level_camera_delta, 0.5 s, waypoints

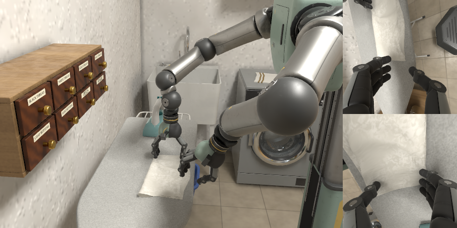R -1 649 1202, -3 100 0, -97 -2 24, 87, tips 0 -54 145, 23 51 147, 0 51 147, -23 53 147. L 77 565 914, -42 85 32, 80 51 -31, 39, tips 0 29 145, 23 -28 147, 0 -28 146, -23 -28 147. Camera 1546, 0 37 93, 100 -1 0

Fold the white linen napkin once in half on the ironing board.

R500488500500500501506t500497500i500505499m500503499r500499500 L499500500500500500501t500500500i500500500m500499500r500500500
